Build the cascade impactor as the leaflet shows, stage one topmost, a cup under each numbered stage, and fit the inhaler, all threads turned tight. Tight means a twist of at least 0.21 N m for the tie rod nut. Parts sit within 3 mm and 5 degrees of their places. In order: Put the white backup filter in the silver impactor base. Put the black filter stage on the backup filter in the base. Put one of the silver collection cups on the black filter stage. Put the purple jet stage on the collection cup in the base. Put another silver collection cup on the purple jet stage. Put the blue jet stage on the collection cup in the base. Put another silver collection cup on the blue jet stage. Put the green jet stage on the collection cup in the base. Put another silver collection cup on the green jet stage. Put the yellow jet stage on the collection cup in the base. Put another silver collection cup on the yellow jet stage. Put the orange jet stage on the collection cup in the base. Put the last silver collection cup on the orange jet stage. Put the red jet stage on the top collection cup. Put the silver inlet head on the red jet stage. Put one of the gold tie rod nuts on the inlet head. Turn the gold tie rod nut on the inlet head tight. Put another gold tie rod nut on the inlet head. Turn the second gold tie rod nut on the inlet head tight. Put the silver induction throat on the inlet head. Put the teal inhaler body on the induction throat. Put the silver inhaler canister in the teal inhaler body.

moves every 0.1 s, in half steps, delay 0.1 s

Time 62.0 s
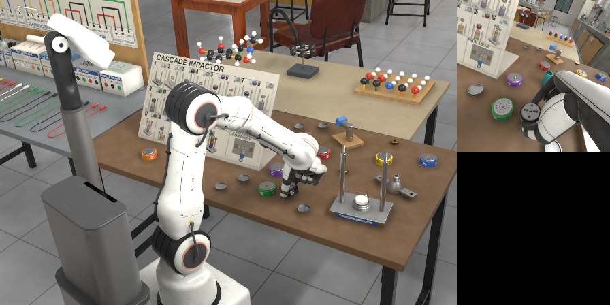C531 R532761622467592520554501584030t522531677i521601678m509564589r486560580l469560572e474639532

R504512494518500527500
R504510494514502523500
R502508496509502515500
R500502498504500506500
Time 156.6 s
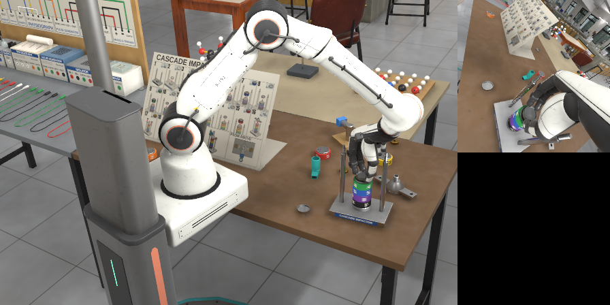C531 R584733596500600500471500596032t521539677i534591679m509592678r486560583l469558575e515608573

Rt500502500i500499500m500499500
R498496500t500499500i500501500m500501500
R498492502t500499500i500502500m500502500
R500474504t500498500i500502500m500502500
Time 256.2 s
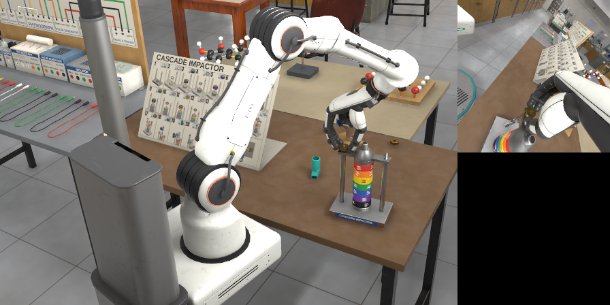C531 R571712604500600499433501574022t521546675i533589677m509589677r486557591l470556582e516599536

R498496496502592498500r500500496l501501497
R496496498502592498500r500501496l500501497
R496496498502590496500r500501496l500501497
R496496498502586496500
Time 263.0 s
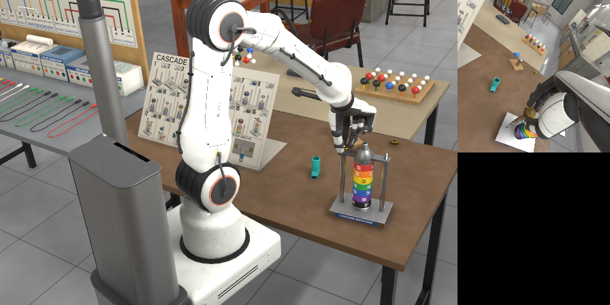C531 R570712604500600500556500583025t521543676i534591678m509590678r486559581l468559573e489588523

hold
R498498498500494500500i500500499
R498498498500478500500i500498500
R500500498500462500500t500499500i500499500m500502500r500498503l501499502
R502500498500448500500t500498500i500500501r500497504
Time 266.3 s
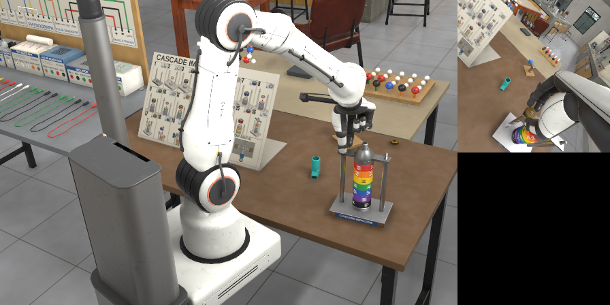C531 R570712603501600500519500598026t520543676i534592677m509589677r486558584l469558575e497590526

R500500498500414502500
R502500498500408502500
R502500498498406504500t501500501m500501502r499499510l501497509
R500502500498406504500t501503501i500497501m500498502
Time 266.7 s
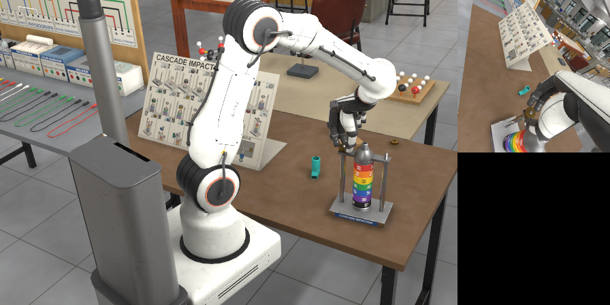C531 R571712603502600501455501589026t520543676i534592677m509590677r486558584l469558576e512596534

R500502500498408504500m500497501
R500500498498434504500i500496500
R500500500496470504500t500503499i500499499m500498499
R498500498496520502500t501506498i499497498m500497498r500501497l500500498
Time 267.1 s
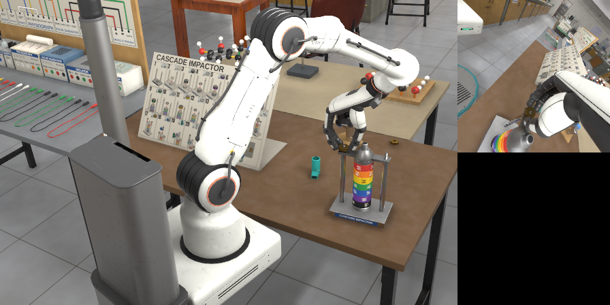C531 R571712604501600501414500552023t521545677i534590678m509588678r486557594l470555584e522604542

R498500496498564502500t501507498i499497499r500500496l501500496
R498498494500586500500t501508498m500497499r500500496
R496498496502592500500t502510497i499496499m500496498r500500496l501501496
R496498496502590498500r500500496l501501496
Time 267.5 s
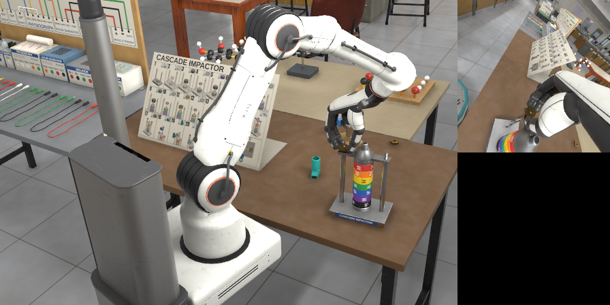C531 R571712604500600499447501585021t521546676i533590678m509587678r486557590l470555581e512596534

R496498496502592498500i500495499m500496499r500501496
R494496498502590498500r500501496l500501497
R494496498502586496500t502510498r500501496l500501497
R496498498502574496500
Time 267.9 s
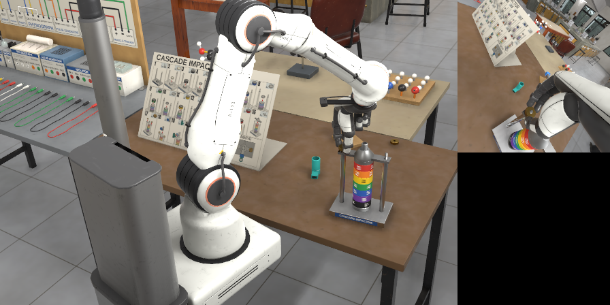C531 R571712603499600500512501599020t521546676i534589678m509586678r486558585l470557576e497590526

R496498498500558496500r500501496l500501497
R496498500500546498500t501507498i499497499m500497499r500501498l500501499
R496498500500530498500t500501500i500499500m500499500r500500501l500500501
R498498500500518498500t500499500i500501500m500501500
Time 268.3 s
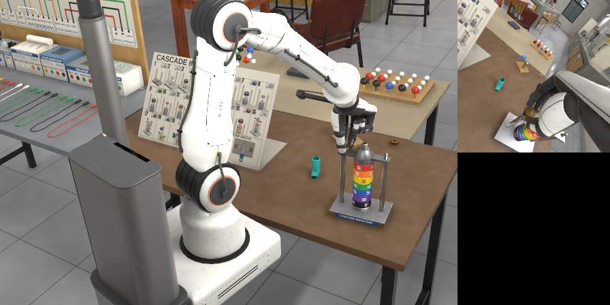C531 R570712603499600501551500586020t520546676i534589678m509587678r486559581l469558574e489588523

Rt501498500i500502500m500501500
R498498500t501498500i500502500m500502500
Rt501498500i500503500m500503500
Rt500498500i500502500
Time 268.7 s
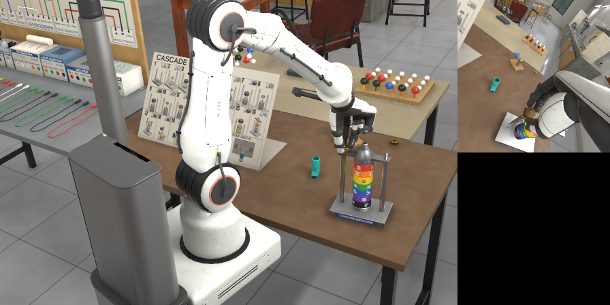C531 R570712603500600501555500583026t520543677i534591678m509589678r486558584l469558575e489588523

Ri500501500
R500500498500496500500t500499500m500502500r500499503l500499502
R500500498500478500500t501499500l500500504
R500498498500462500500l500500504
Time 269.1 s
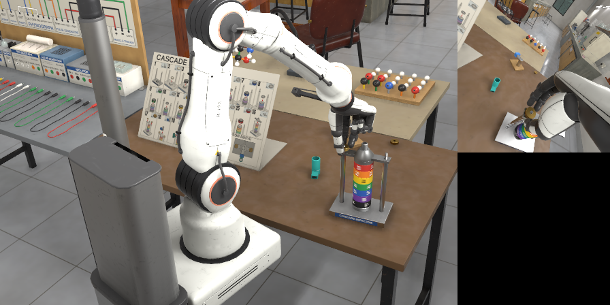C531 R570712603500600500549500587029t520542677i534592678m509592678r486557586l469557577e490588523

R502498498500448500500t501499500r500500503l500500504
R500498498500438500500
R502498500500428500500r500500503l500500502
R502500500500418502500r500500503l501500502
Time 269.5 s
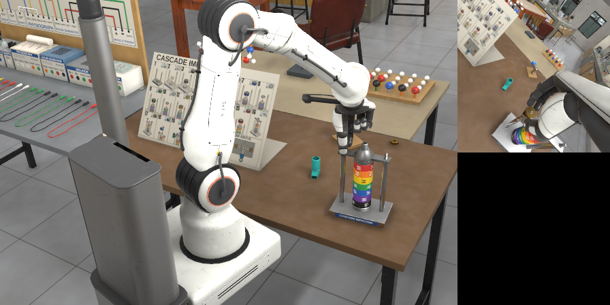C531 R570712603501600500513500599030t521541677i534592678m509592678r486557589l469557581e498590527

R502502498500410504500r500500503
R502500498500406504500r500500503
R502500498500406502500t500504500i500496500m500495500r500500503l501498502
R500500500498408502500t500505500i500495500
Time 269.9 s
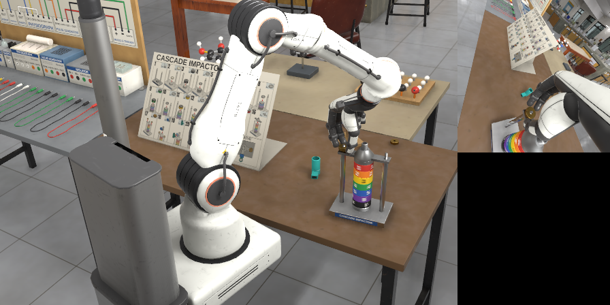C531 R571712604502600501447500585030t521541677i534592678m509592678r486557592l470557583e514598535

R500502500496420504500t500501500i499500500m500499500
R500502498496450504500t500503499i499499499m500499499r500500499l500500499
R500500498498492504500t501507498i499497499m500497498r500500496l500501497
R498498498498542502500t501511497i499494499m500494498l501500496
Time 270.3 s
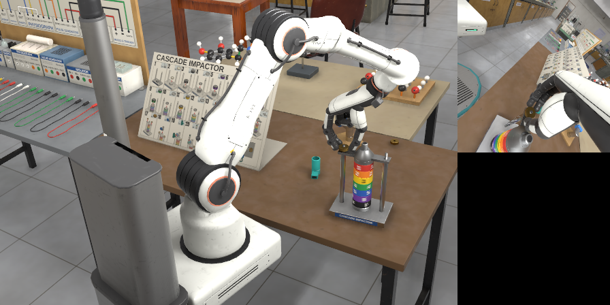C531 R571712604501600501414501551024t521544676i533590678m509589678r486557593l470555584e521604542

R498498496500578500500r500500496l501501496
R496498496502590500500m500496499r500500496l501501496
R496498496502594500500r499500496
R496498496502592498500r499501496l500501497
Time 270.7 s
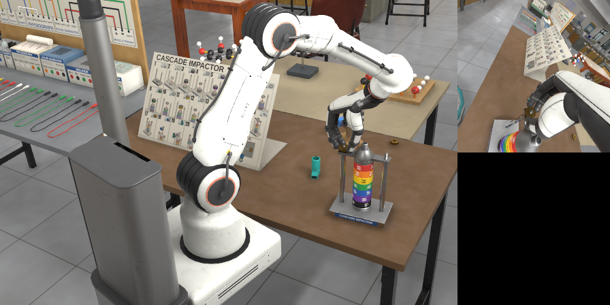C531 R571712604500600499454500589021t521546676i533589678m509587677r487557588l470557579e510595533

R496498498502590498500r500501496l500501497
R496498498500588498500
R496498498500582496500r500501496l500501497
R496498498500566496500
